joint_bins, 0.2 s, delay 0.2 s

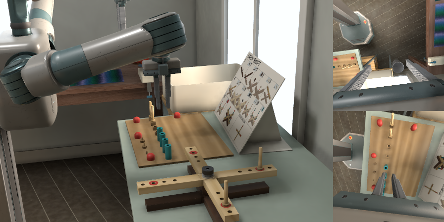R joints 109 20 -102 112 -75 79 -2, 508 -27 151, 0 -1 -100, 100 0 0, 23. L joints 2 118 13 103 121 -97 18, 424 542 345, 0 0 -100, 0 100 0, 128. Torso joints 624. Base. Camera 267 -1494 673, 16 93 -34, 98 -18 -4

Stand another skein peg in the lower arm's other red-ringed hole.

127 106 130 111 130 128 133 47 128 128 128 128 128 128 128 255 128 128 128 128
